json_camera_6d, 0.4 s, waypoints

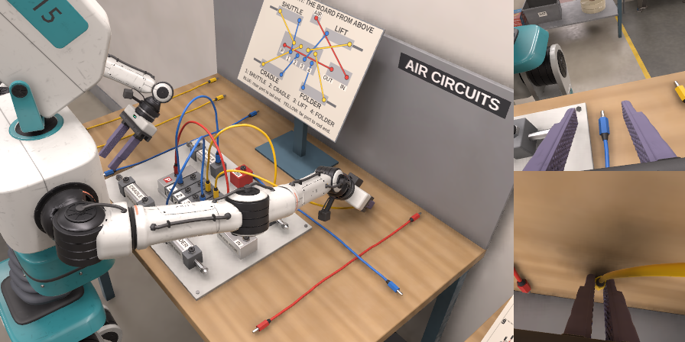R 310 88 1450, 53 26 81, -65 -49 59, 13. L -442 -35 1531, -64 77 5, -57 -52 63, 62. Base. Camera 1000, 0 -77 -64
{"right": {"position": [0.310, 0.088, 1.450], "rotation": [-0.545, 0.833, 0.092, -0.647, -0.488, 0.585], "gripper": 0.013}, "left": {"position": [-0.442, -0.035, 1.531], "rotation": [-0.515, -0.373, -0.772, -0.572, -0.521, 0.633], "gripper": 0.062}, "base": [0.000, 0.000, 0.000]}

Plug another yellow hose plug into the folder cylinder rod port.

{"right": {"position": [0.308, 0.083, 1.445], "rotation": [-0.545, 0.833, 0.092, -0.648, -0.488, 0.585], "gripper": 0.001}, "left": {"position": [-0.441, -0.035, 1.531], "rotation": [-0.514, -0.373, -0.772, -0.572, -0.521, 0.633], "gripper": 0.062}, "base": [0.000, 0.000, 0.000]}
